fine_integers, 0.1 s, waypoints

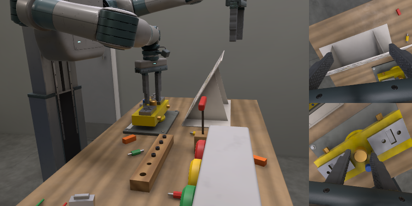R 414 28 103, 0 0 -100, -47 -88 0, 44. L 707 219 338, 0 0 -100, 0 -100 0, 128. Base. Camera 915 -899 387, -45 85 -27, 89 46 -4
41351,2832,10252,-30478,7591,52,4424,70663,21889,33813,31415,13,-41,12800,0,0,0

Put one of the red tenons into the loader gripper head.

41532,2728,19211,-30448,7589,57,4424,70651,21881,33835,31426,22,-23,12800,-33,9,2
